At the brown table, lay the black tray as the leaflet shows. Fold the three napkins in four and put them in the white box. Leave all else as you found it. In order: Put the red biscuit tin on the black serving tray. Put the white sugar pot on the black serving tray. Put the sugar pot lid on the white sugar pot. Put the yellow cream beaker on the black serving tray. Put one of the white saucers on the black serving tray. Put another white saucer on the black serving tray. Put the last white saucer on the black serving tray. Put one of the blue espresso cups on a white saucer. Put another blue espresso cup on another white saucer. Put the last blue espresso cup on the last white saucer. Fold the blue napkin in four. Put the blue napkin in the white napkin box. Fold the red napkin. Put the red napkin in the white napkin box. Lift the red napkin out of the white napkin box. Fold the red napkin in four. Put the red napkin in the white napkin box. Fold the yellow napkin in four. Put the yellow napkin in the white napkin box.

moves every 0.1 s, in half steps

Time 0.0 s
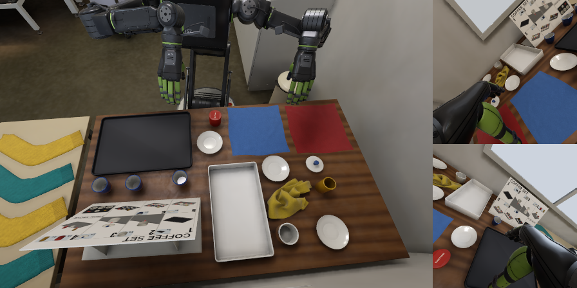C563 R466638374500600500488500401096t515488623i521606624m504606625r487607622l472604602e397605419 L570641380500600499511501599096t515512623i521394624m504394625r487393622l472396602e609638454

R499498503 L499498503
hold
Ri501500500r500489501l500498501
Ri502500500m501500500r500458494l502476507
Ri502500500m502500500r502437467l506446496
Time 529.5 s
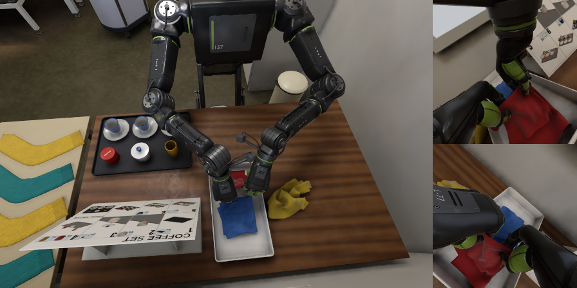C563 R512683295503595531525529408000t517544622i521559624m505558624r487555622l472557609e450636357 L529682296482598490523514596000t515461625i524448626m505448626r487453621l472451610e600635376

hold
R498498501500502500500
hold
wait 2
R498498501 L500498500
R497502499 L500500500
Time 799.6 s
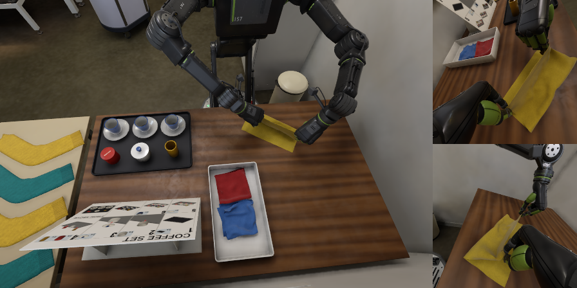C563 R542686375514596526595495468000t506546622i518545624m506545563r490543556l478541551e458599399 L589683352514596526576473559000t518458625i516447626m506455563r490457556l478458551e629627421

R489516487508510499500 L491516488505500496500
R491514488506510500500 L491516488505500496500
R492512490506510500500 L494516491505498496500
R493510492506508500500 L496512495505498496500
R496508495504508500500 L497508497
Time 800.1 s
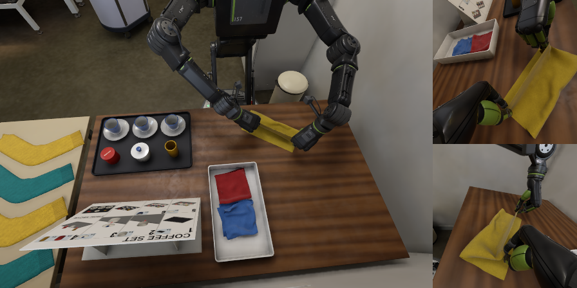C563 R540691372517593531591497459000t506546622i518545624m506545563r490543556l478541551e457604399 L587688349517593532574467558000t518458625i516447626m506455563r490457556l478458551e621628417

R497506497504506499500 L497506497501500497500
R497502499 L497504499502500499500
R497502499500502500500 L498502501502500499500
hold
hold
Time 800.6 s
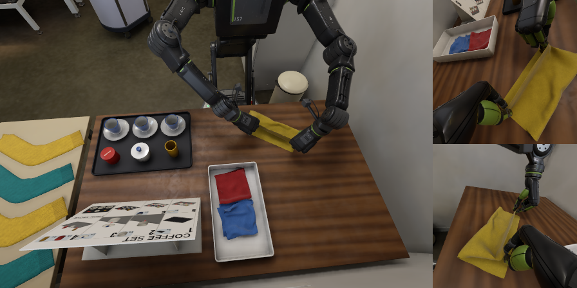C563 R539692371518593532590498456000t506546622i518545623m506545563r490543556l478541551e457605399 L587689348518593533574465557000t518458625i516447626m506455563r490457556l478458551e618628415

R499496503500500500500
hold
hold
hold
R499498503500502500500
R498500501501504502500 L500498500
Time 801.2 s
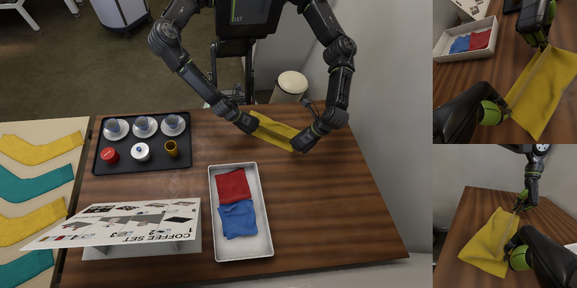C563 R539692371518593533589498455000t506546622i518545623m506545563r490543556l478541551e457605399 L587689348518593533574465557000t518458625i516447626m506455563r490457556l478458551e618628415

R498500501503508503500 L498500501
R496498501503512503500 L497502499502500499500
R496498501504516505500 L497502499
R496500500506518504500 L497502497501500497500
R496500500506518504500 L497504499501500497500
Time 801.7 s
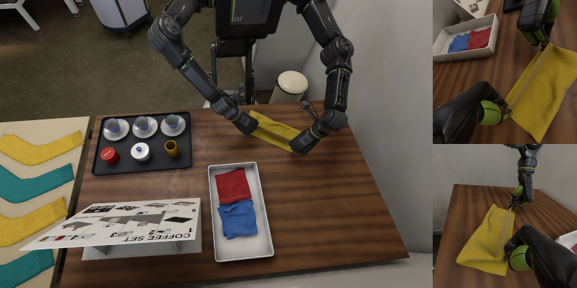C563 R539692370519592534583503445000t506546622i518545623m506545563r490543556l478541551e459601398 L586690347518592534574464557000t518458625i516447626m506455563r490457556l478458551e615628414

R496502501507518506500 L497504499502500499500
R496500500505518507500 L499502498502500499500
R496500500504518505500 L499502498503500497500
R496500501506518504500 L497502499
R496500501507518506500 L497502499
